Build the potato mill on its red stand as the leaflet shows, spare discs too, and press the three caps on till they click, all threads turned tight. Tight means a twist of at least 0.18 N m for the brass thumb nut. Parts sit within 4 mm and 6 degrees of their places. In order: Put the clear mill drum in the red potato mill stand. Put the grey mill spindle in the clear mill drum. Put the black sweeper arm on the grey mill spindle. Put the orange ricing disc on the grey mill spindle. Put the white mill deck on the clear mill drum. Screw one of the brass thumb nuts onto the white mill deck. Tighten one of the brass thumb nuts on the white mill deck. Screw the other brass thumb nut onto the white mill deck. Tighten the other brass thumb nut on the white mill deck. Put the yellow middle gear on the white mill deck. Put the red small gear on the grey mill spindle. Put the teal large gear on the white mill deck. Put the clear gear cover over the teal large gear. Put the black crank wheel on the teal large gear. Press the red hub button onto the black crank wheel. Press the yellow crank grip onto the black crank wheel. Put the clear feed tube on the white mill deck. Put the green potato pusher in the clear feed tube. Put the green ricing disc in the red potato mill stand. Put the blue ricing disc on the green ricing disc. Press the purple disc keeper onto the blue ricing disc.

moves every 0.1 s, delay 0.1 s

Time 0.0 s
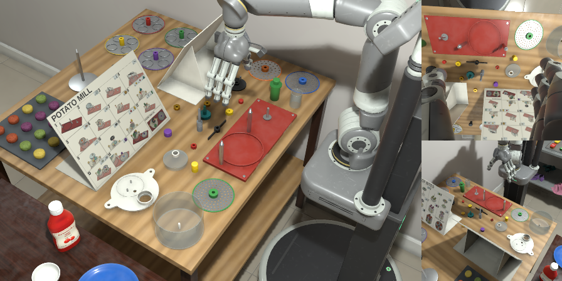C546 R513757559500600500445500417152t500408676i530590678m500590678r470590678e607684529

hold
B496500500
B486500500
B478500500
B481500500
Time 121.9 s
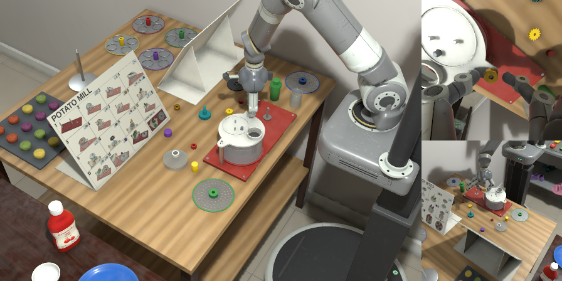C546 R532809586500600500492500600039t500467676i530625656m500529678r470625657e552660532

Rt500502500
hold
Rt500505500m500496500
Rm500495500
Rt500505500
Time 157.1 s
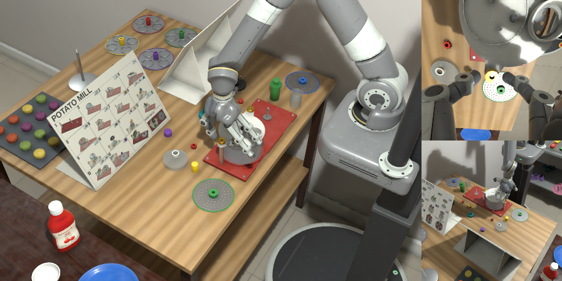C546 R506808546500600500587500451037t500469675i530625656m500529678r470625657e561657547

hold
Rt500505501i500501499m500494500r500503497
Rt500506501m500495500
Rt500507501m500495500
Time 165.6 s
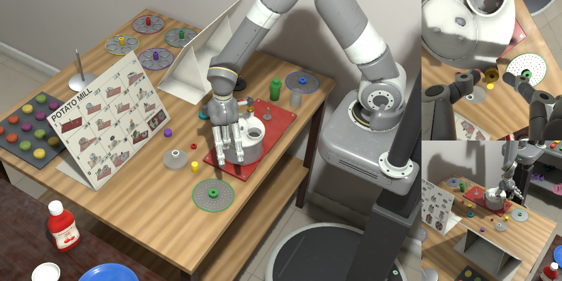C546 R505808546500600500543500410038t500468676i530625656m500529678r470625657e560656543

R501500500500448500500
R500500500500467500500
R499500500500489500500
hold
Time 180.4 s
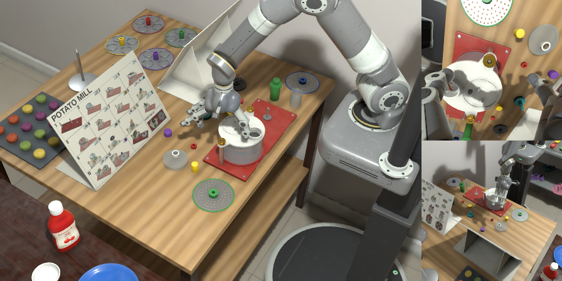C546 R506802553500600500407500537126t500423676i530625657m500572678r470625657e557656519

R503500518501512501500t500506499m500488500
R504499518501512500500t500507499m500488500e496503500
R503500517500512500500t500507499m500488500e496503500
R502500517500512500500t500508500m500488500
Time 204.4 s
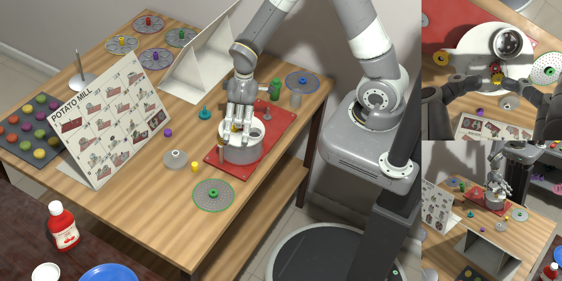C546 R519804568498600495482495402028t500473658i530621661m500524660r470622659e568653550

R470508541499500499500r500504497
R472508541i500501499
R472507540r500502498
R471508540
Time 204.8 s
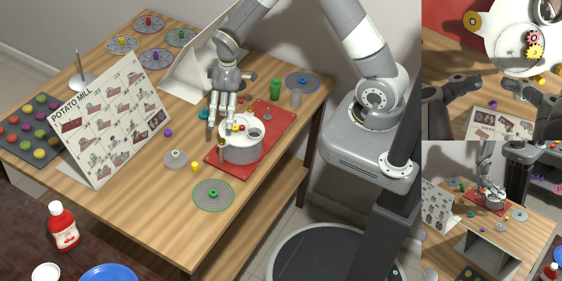C546 R507808587499600494482494402028t500473658i530625657m500525660r470625657e560663561

R470508540
R473511537e483527517
R477516532500500501500e483529516
R484521523
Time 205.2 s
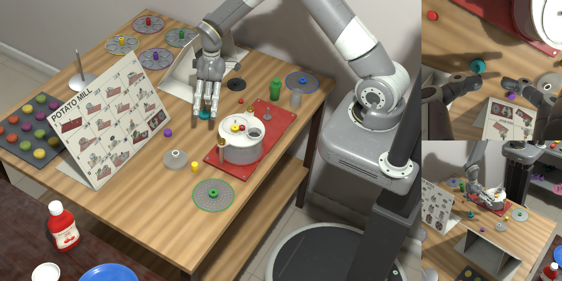C546 R494812604499600493482493402028t500473658i530625657m500525660r470625657e552676570

R492525513
R497526504
R499524500
R500517499
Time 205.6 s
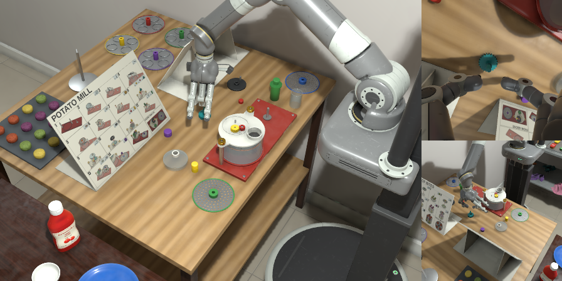C546 R491823609499600493482493402028t500473658i530625657m500525660r470625657e548685574

hold
hold
hold
R500500500
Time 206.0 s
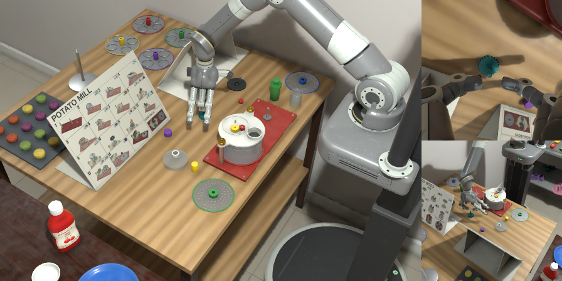C546 R491826609499600493482493402028t500473658i530625657m500525660r470625657e548686574

R500505501
R500514501
R500519500
R500518500
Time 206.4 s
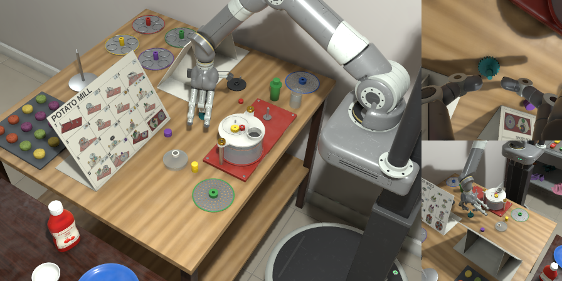C546 R491831609499600493482493402028t500473658i530625657m500525660r470625657e547689576

R500517500
R500516500
R500512500
hold
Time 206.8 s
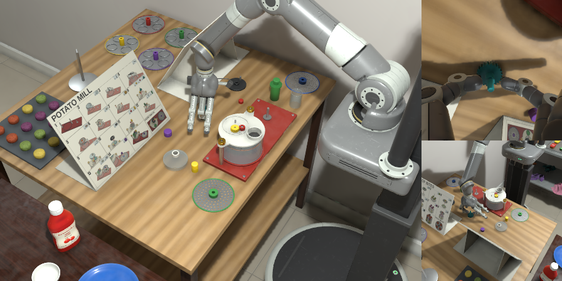C546 R491838609499600493482493402028t500473658i530625657m500525660r470625657e545694577

R501500500
hold
hold
Rt500505500m500495500
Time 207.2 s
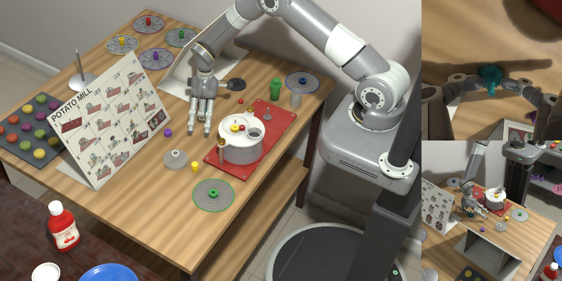C546 R491838609499600493482493402028t500473658i530625657m500525660r470625657e545694577

hold
Rm500495500
Rt500503500m500495500
Rt500503500m500495500
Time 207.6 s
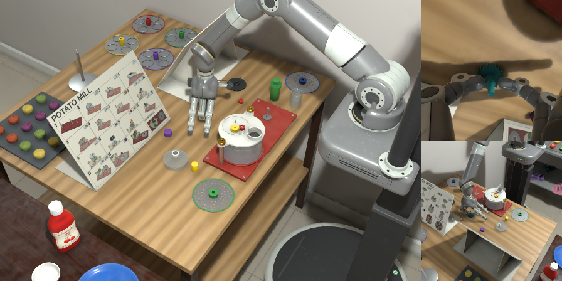C546 R491838609499600493482493402018t500478658i530625657m500519660r470625657e545694577

Rt500503500m500495500
Rt500504500m500495500
Rt500500499m500499499
Rt500501498i500496503m500497497r500495504
Ri500493506r500493506
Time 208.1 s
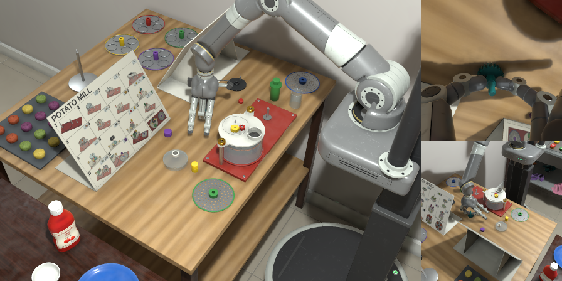C546 R491838609499600494482493402013t500479658i530624657m500516660r470625657e545694577

Rt500503498i500493506m500495498r500493506
R500500500t500503499i500492506m500496499r500492506
R500497500i500492506r500492506
R500492500i500493505r500493505
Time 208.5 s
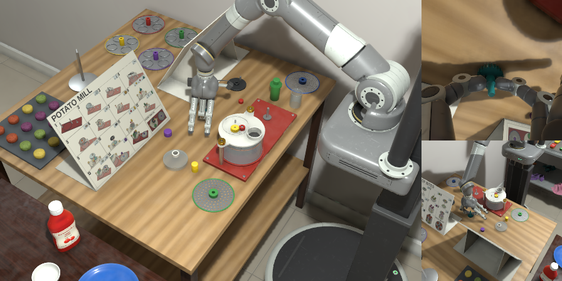C546 R491838609499600493482493402012t500480657i530615665m500515660r470615665e545694577

R500489500i500494504r500493504
R500489500
R500491500i500497502r500496502
Ri500497502
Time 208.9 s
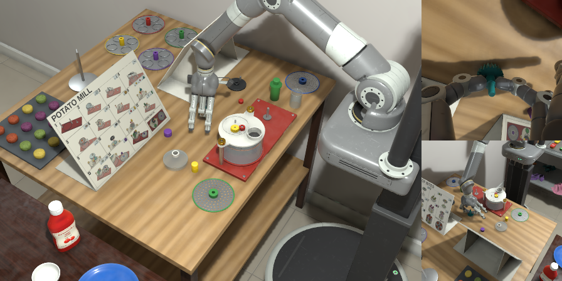C546 R491834609498600494482493402012t500480658i530609669m500515660r470607670e546691576

hold
hold
R500487500
R501473498500501500500
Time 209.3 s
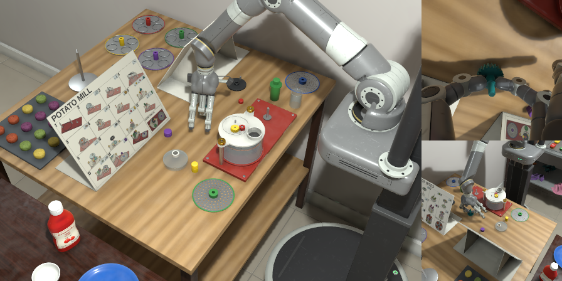C546 R491833609499600493482493402012t500480658i530606671m500515660r470606670e547689576

R506464491500504500500
R513463482500509499500e512465479
R519468474500516499500e513463473
R524475467500522500500e514464471
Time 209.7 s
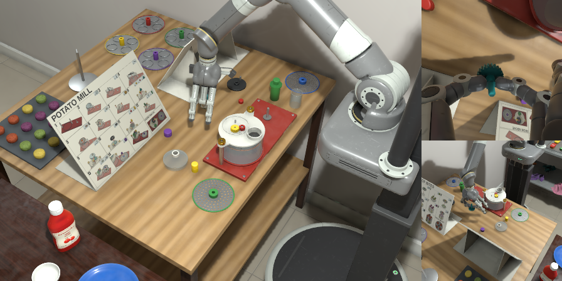C546 R495818604498600494472494404012t500480658i530606671m500515660r470606670e553674567

R526480463500524500500e515466469
R527481463500524500500e516469469
R527482463499524499500e517471468
R527482463499524499500
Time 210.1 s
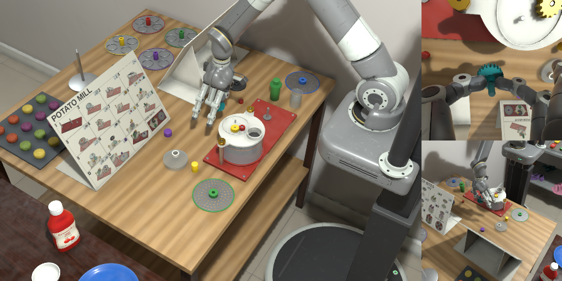C546 R506808587495600496439494421012t500480658i530606671m500515660r470606670e560660553

R525483465500523500500
R522486470500520500500
R515496480499513499500
R507505490499506499500
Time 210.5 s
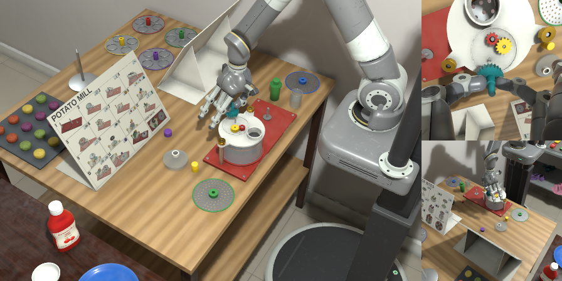C546 R517802573493600498417493445012t500480658i530606671m500515660r470606670e567651542

R502509497
R500509499
R500505500
hold
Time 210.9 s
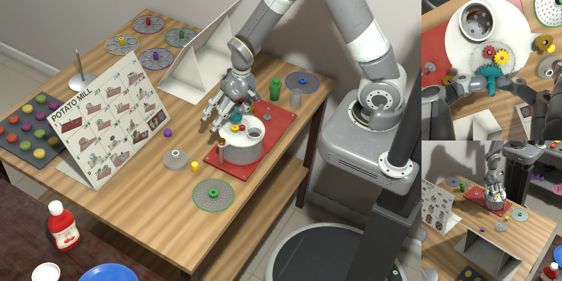C546 R517805571494600497415493448012t500480658i530606671m500515660r470606670e565653543

hold
R501503500
R501506500500500499500
R501508500
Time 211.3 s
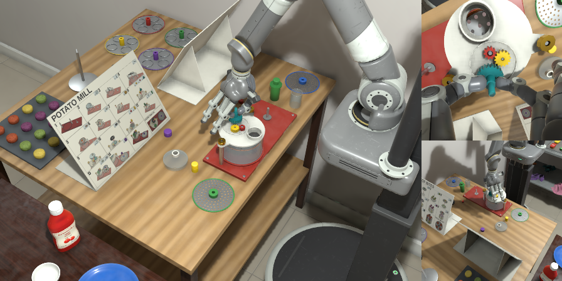C546 R518807571494600497415494448012t500480658i530606671m500515660r470606670e564654543

R500507500
R500507500
R500506500
R500504500
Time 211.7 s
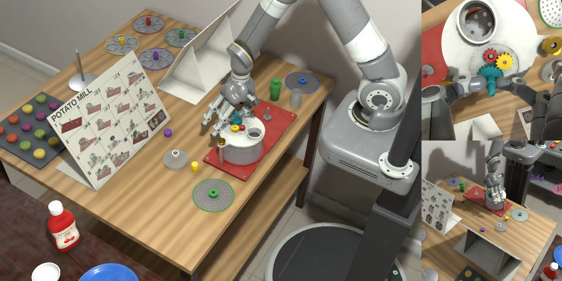C546 R518810571495600497415494448012t500480658i530606671m500515660r470606670e562655545

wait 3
Rt500501500m500498499
Rt500500501m500499500
Rt500498500m500501500
Rt500497500m500503500
Rt500496500m500504500
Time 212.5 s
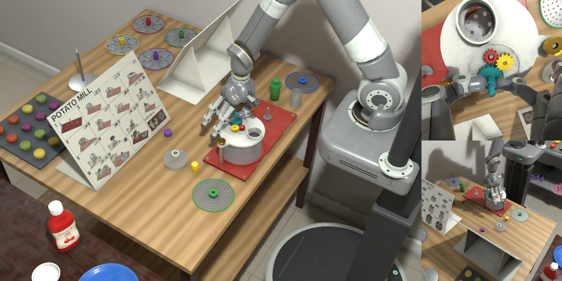C546 R518810571495600497415494448015t500478658i530606671m500517660r470606670e562655545

Rt500493500i500505497m500509500r500505497
Rt500495500i500511492m500507500r500512492
Rt500497500i500513490r500513491
Ri500512491r500511492
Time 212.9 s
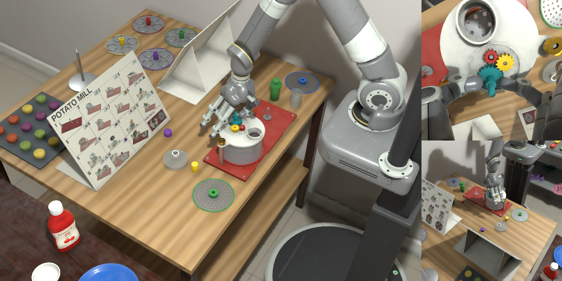C546 R518810571495600497415494448028t500473658i530615665m500524660r470616664e562655545

Ri500508493r500508494
R500494500i500505496r500505496
R500483500
R500476500i500504496r500501499
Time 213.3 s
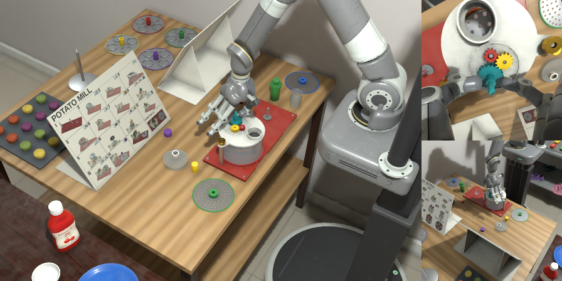C546 R518807571494600497415494448029t500473658i530622660m500525660r470623659e564653543

R501476500i500503497r500503497
R500483500i500503497
R500492500i500504496
hold
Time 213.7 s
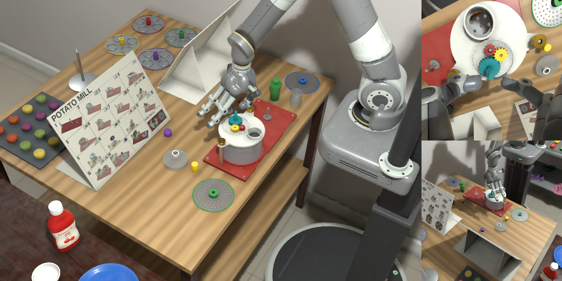C546 R518799571494600497415494448029t500473658i530622660m500525660r470622659e569650541

hold
R498488500t500496500m500505500
R494477498t500489503m500513505
R483480493500502500500t500486511m500521518
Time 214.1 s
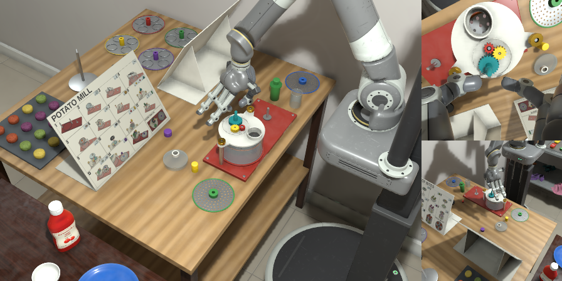C546 R517794571494600497415494448037t500469658i530622659m500529661r470622659e572648539

R472491489500503499500t500474518m500519515
R466501487500503499500t500475514m500521510e479510489
R466506486501503499500m500515503e476512489
R467507486501503499500t500491502e477513492
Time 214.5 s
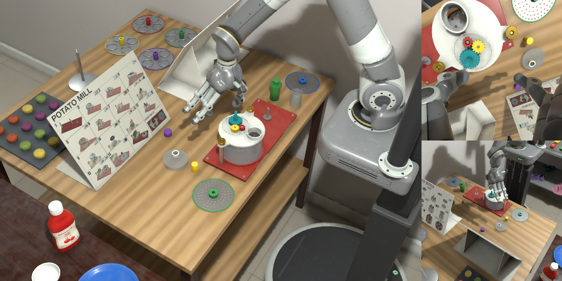C546 R503793566496600498412496452090t500442676i530622659m500556677r470622659e565651534

R467507487500503500500e478514493
R466507487500504500500t500499499
R466507486500504500500
R466507486500503500500
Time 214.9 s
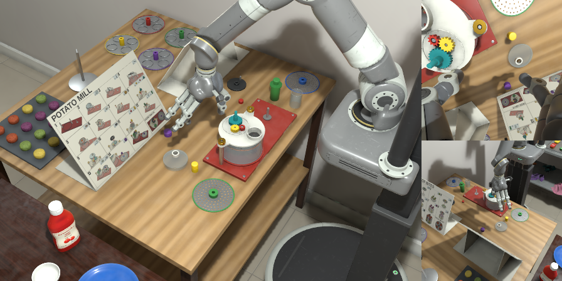C546 R487796560497600499410497457098t500438676i530622659m500560678r470622659e554658531

R467507487500503500500
R468509487500503500500
R470512488500503500500
R474516490500503500500
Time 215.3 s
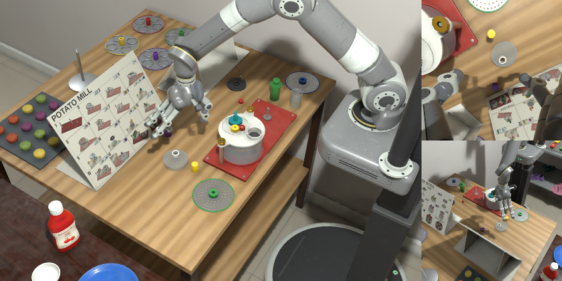C546 R473800554498600499408498462098t500438676i530622659m500560678r470622659e544667528

R479521492
R485524494
R491525496500500501500
R495525499
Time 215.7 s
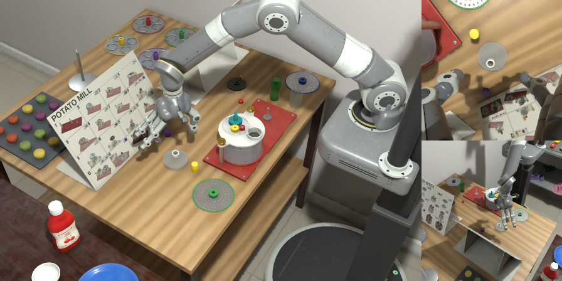C546 R466811551499600499407499463098t500438676i530622659m500560678r470622659e537676528

R498525500
R500524500
R501524500
R500523500
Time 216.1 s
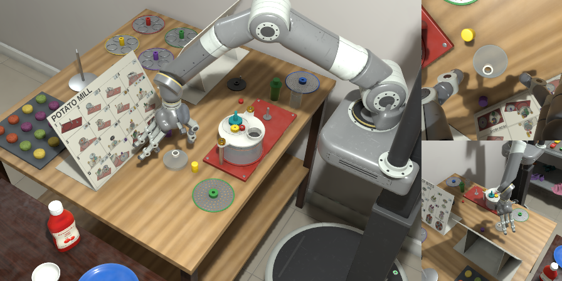C546 R465822551499600499407498464098t500438676i530622659m500560678r470622659e532683529

R500520500
R501512500
hold
hold
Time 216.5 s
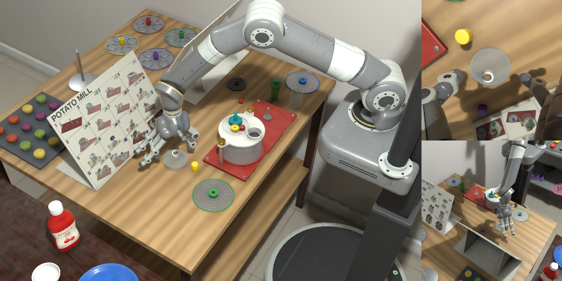C546 R465828551498600499407498463098t500438676i530622659m500560678r470622659e530687530

R500500500
hold
R500505500
R500514501
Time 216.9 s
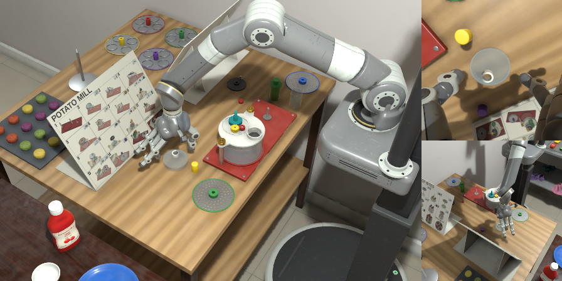C546 R465829551498600499407498463098t500438676i530622659m500560678r470622659e530687530

R500521501
R500521500e493514498
R500514500
hold
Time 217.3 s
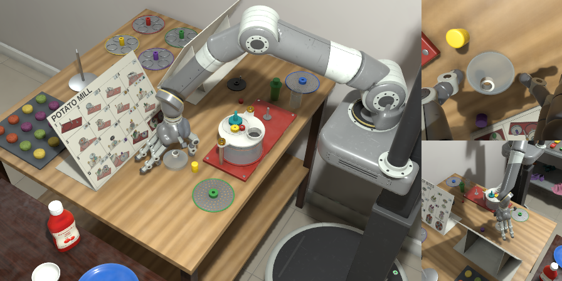C546 R465837551498600499407498464098t500438676i530622659m500560678r470622659e527693530

hold
hold
hold
Rt500506500i500503497m500494500r500502498
R500500500
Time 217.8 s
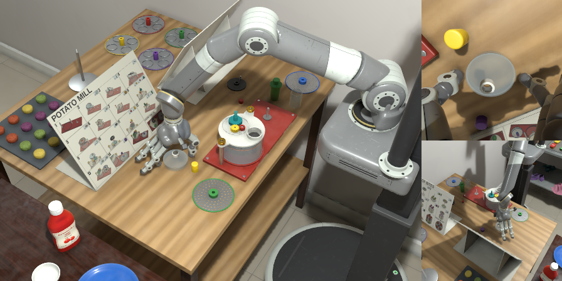C546 R465837551498600499407498464097t500439676i530622660m500559678r470622659e527693530

Rt500505500m500494500
Ri500503497m500494500r500503497
Rm500495500
Rt500502500m500495500
Rt500504500m500499500
Rt500502500m500497500
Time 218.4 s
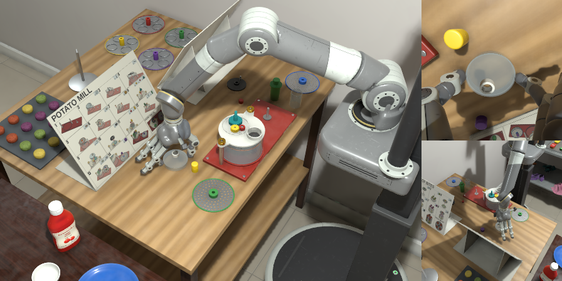C546 R465837551498600499407498463084t500444676i530621661m500551678r470621660e527693530

Rt500504500i500501499m500492500r500501499
Rt500504500i500497502m500491500r500496503
Rt500505500i500495504m500491500r500494505
Rt500506500i500495504r500495504
R501497500i500498502r500497502
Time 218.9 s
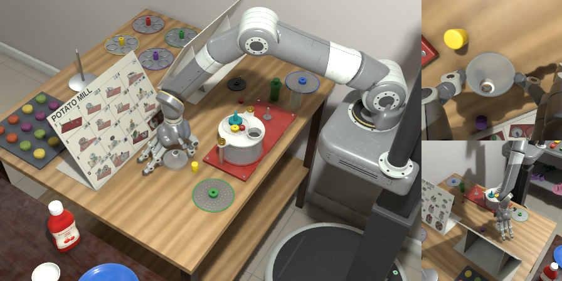C546 R465837551498600499407498463082t500444676i530613667m500549678r470614666e527693530

R501493500
R500489500i500499501m500492499r500498501
R500488500r500497502
R500492500r500495503
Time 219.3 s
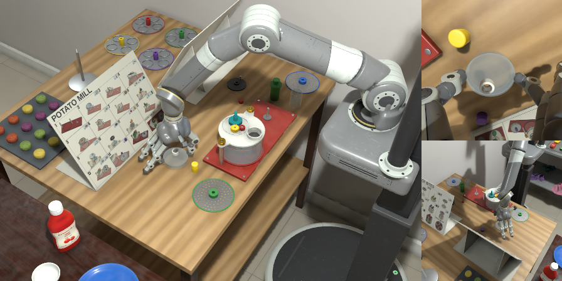C546 R465833551498600499407498463082t500444676i530612668m500549678r470611668e529690530

R500496500
hold
Rr500496502
hold
R500492500r500496502
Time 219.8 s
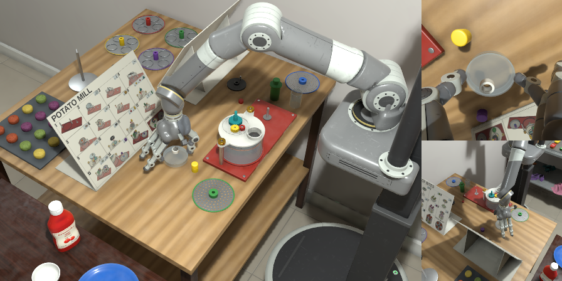C546 R465832551498600499407498463082t500444676i530610669m500549678r470605671e529689529

R500479500r500496502
R503466501
R509457503
R518455506
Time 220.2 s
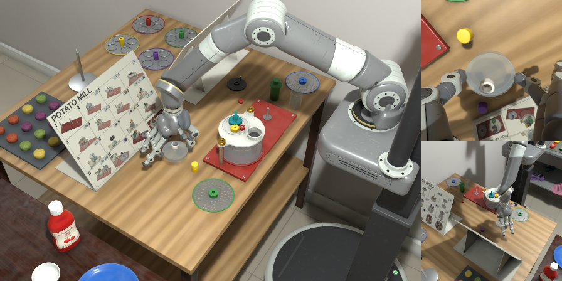C546 R466821552498600499407498463082t500444676i530610669m500549678r470601673e535679529

R530460510
R538467513500499499500
R542474514500498499500
R545478514
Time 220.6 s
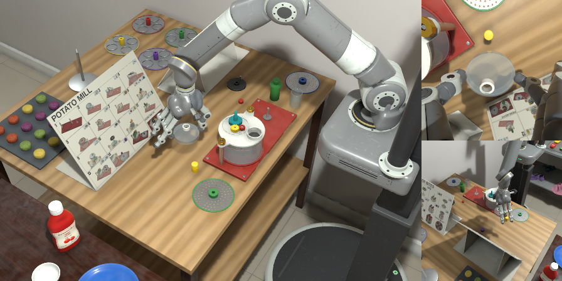C546 R480804556497600499407497462082t500444676i530610669m500549678r470601674e548663530

R546479515500499499500
R546479515500498499500e533475502
R546479516
R545480514500499498500
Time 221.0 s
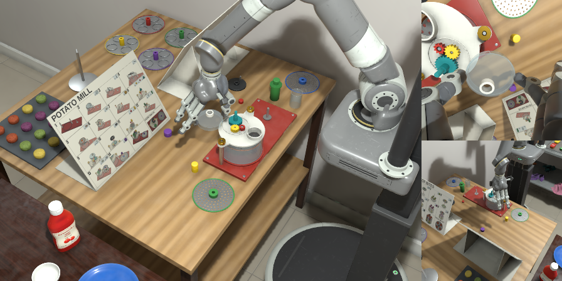C546 R500795562497600499408497460082t500444676i530610669m500549678r470601674e564651532

R544483515500499498500
R534494512500499499500
R518510506
R506516502
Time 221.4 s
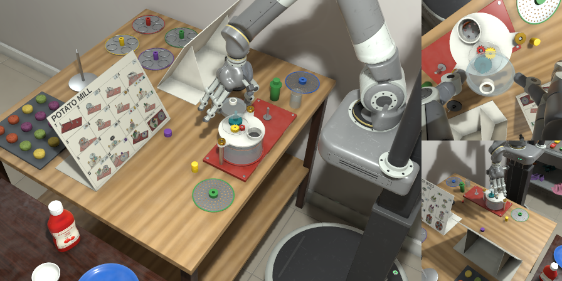C546 R517790567497600499409497459082t500444676i530610669m500549678r470601674e573647534

R500510500
hold
hold
hold
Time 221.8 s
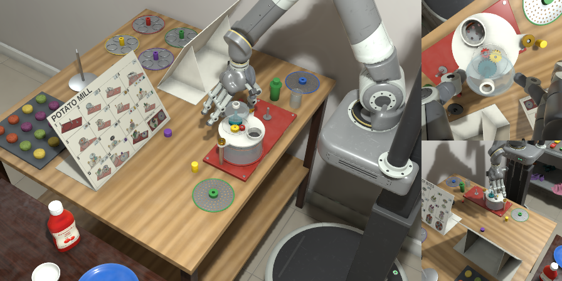C546 R518794567498600499409498459082t500444676i530610669m500549678r470601674e571648534

R500506500
R500512501
R500515501500501500500
R500514500
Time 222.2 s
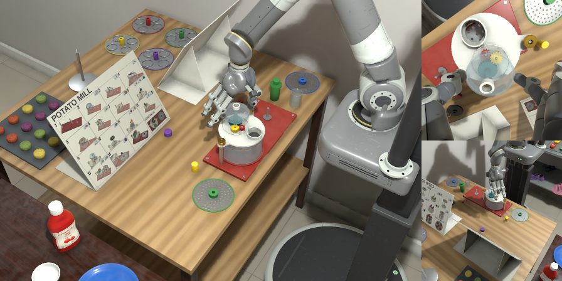C546 R518797568498600499409498459082t500444676i530610669m500549678r470601674e568650536

R501513500500500500500
R500512500
R500507500
R500502500
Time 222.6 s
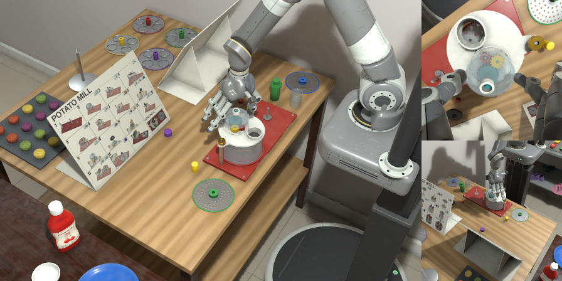C546 R518803567499600499409498459082t500444676i530610669m500549678r470601674e565652537

hold
hold
R500503500
R500506500
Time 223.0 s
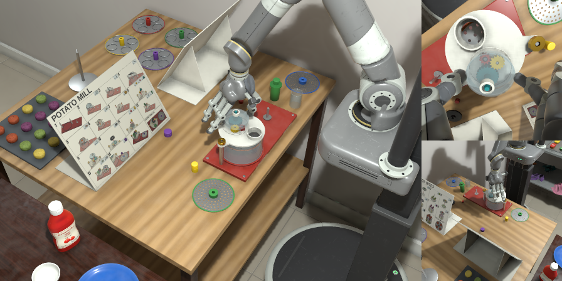C546 R518803567498600499409498459082t500444676i530610669m500549678r470601674e564652537

R500507500
R500507500
hold
R500501500
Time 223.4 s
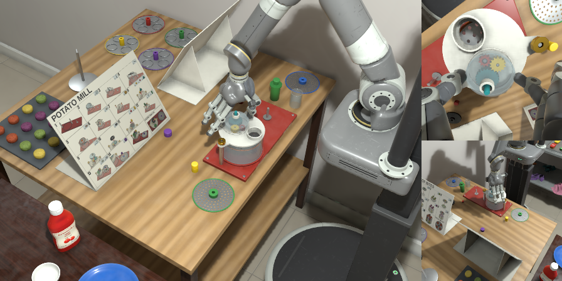C546 R518806567498600499409498459082t500444676i530610669m500549678r470601674e562653538

hold
hold
R500504500
R500508500
